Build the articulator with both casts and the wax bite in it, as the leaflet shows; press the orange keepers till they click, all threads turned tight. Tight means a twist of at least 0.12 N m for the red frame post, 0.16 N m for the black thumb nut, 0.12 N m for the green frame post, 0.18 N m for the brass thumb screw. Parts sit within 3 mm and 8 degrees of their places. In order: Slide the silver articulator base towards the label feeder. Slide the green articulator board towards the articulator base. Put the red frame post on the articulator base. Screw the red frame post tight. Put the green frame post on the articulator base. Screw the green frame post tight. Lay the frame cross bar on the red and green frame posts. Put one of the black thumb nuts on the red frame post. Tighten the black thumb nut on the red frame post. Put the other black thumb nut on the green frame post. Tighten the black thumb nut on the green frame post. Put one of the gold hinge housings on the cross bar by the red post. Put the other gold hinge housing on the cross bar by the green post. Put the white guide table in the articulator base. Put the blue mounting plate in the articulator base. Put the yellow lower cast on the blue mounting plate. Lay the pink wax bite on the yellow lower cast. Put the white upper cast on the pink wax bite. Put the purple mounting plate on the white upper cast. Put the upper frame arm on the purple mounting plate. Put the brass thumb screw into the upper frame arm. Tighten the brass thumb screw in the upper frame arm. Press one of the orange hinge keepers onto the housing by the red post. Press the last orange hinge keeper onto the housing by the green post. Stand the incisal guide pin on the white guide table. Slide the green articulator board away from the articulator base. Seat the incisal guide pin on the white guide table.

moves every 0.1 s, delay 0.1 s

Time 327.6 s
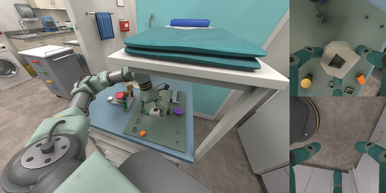C540 R622608210500600500581500441070t500457647i538522647m463521647e617555140 L515600340534593489562469428064t500545647i532481646m467481646e432571350 E534540

L452456550484458505500
L447455542486458511500
L443456535488459515500
L440458529491458517500
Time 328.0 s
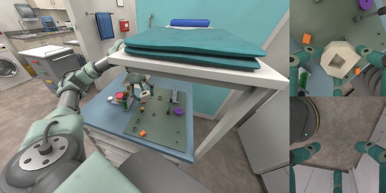C540 R622608210500600500581500441070t500457647i538522647m463521647e617555140 L499586358534593489589464472064t500545647i532481646m467481646e420565346 E534540

L436463525493458519500
L434471523495458520500
L434487523497458520500e477471484
L438506523499458518500e476481483
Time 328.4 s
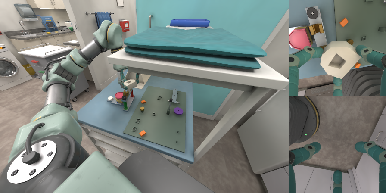C540 R622608210500600500581500441070t500457647i538522647m463521647e617555141 L478575367518598493596483521064t500545647i532481646m467481646e414553342 E534540

L451531524501458516500e481496487
L466549523502460513500e488511493
L483553516502469509500
L493544509501479505500
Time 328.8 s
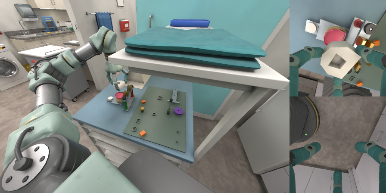C540 R623608211500600500581500441070t500457647i538522647m463521647e617555141 L462586376503600499577499563064t500545647i532481646m467481646e407550338 E534540

L498526502
hold
L499502498501499500500i489506497m513511495
hold
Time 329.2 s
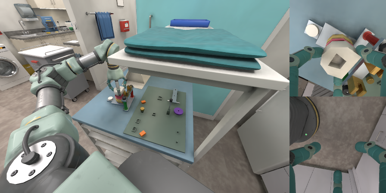C540 R622608210500600500581500441070t500457647i538522647m463521647e617555140 L461595377500600499568501573064t500545647i532481646m467481646e406555337 E534540

hold
hold
L500499499500499500500
L499500497500498500500
L499502496500497500500
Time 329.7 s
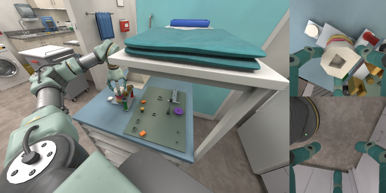C540 R622608210500600500581500441070t500457647i538522647m463521647e617555141 L461596377500600500568500574064t500545647i532481646m467482646e405555337 E534540

L498503496
L499504498i490506498
L499504499
L500504499
